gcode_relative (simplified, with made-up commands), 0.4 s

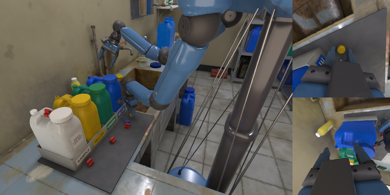R 681 -9 686, 33 32 -89, -89 -20 -41, 80. L 493 -2 359, 0 0 -100, -93 38 0, 39. Base. Camera -90 670 1039, 48 -70 -53, -83 -56 -1

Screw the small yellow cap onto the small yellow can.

T1 G91 G1 X-19.2 Y-21.3 Z-42.4 A-15.4 B-5.3 C15.3 S37.4
T2 G91 G1 X-0.4 Y-0.5 Z-6.2 A0.0 B0.0 C0.0 S0.0
